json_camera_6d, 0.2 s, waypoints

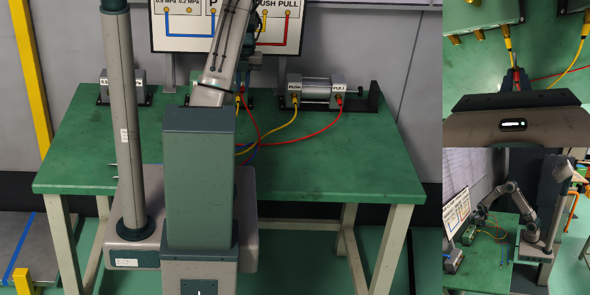R 68 -190 1772, -2 83 55, 100 7 -7, 14. Base. Camera 1008, 2 -81 -58
{"arm": {"position": [0.068, -0.190, 1.772], "rotation": [0.094, -0.547, 0.832, 0.995, 0.066, -0.069], "gripper": 0.014}, "base": [0.000, 0.000, 0.000]}

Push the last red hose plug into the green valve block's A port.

{"arm": {"position": [0.054, -0.189, 1.783], "rotation": [0.042, -0.557, 0.830, 0.999, 0.039, -0.024], "gripper": 0.000}, "base": [0.000, 0.000, 0.000]}
